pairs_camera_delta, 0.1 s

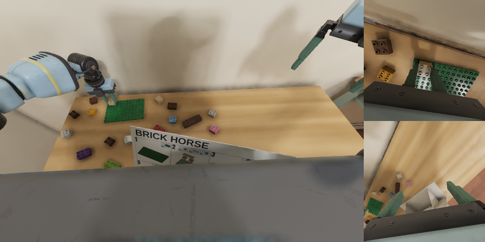R 324 -106 290, 0 49 87, 80 53 -30, 110. L -361 -106 656, 1 49 87, 99 -11 5, 31. Base. Head -3 60. Camera 551, 0 -50 -87

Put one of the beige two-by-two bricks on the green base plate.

L: position x=+0 y=+3 z=+5 grip=-30
